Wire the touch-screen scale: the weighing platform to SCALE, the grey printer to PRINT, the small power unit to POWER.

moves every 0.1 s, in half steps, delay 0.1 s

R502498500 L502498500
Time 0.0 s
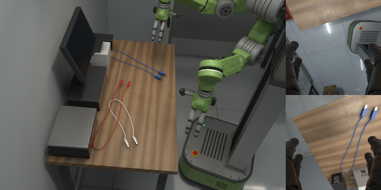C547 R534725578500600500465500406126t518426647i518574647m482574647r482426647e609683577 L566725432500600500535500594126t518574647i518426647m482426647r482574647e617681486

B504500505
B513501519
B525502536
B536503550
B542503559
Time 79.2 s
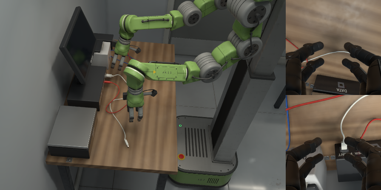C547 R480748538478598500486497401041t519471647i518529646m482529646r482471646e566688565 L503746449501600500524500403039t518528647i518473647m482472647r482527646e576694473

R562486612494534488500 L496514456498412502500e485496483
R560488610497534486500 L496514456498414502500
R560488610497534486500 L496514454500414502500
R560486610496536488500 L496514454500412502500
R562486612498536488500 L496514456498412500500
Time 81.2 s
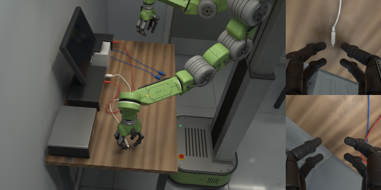C547 R516741600501600500426500433041t519471647i518529646m482529646r482471646e590687583 L499760422501600500592499540027t518522646i518479647m482479646r482522646e565689461

L502528500t500495499i500506499m500506499r500494499
L502524500t500491497i500514495m500514496r500486496
L502516500t500499500i500501500m500501500r500498500
L502510502t500497499i500504499m500503499r500497499
L502506502t500503501i500494502m500495502r500505502
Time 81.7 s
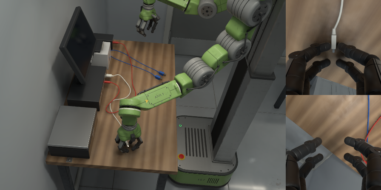C547 R516741600501600500426500433041t519471647i518529646m482529646r482471646e590687583 L499767422500600501592500539013t518516645i518486645m482486645r482514645e564691461

Lt500502501
Lr500503502
Li500498501
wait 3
L502500500t500495500i500505500m500504500r500495500
L502502500
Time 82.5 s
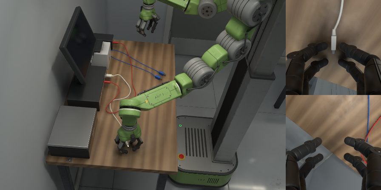C547 R516741600501600500426500433041t519471647i518529646m482529646r482471646e590687583 L499768422500600501592500539020t518518646i518482647m482482646r482518647e565691461

Lt500495500i500505500m500504500r500494500
L502500500t500495500i500505500m500504500r500494500
L502498500t500495500i500505500m500504500r500494500
Lt500495500i500505500m500504500r500494500
Lt500501500i500500499m500504501r500494500
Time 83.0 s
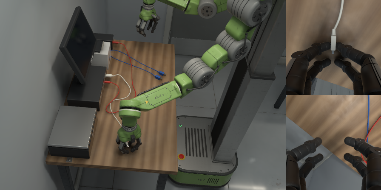C547 R516741600501600500426500433041t519471647i518529646m482529646r482471646e590687583 L499768422500600501592500539006t518510647i518488647m482489646r482509647e564691461

Li500500499m500504500
Lt500501499m500505500
Lt500495498i500506498m500504498r500495497
L502494500t500490496i500513495m500511494r500488493
L502488500t500486494i500520491m500518490r500481489
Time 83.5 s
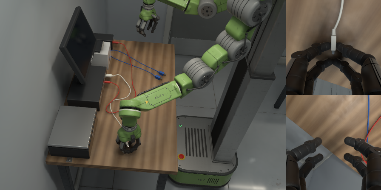C547 R516741600501600500426500433041t519471647i518529646m482529646r482471646e590687583 L499768422500600501592500539006t518510646i518489646m482492647r482505647e564691461

L502480502t500486494i500521490m500519490r500480489
L502472502r500481490
L502458500
L502450500
L502456500
